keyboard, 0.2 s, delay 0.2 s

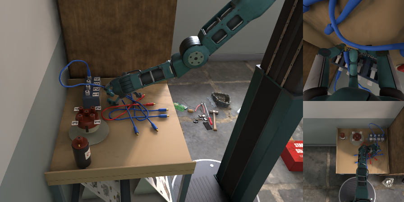R -162 678 900, -61 71 36, -51 0 -86, 29, tips 0 -31 156, 20 12 150, 12 -7 130. Base. Camera 705, 3 62 79, 100 -5 0

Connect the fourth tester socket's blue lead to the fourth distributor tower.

> d1 r7 w2 i1 l1 z11 index 0 0 1
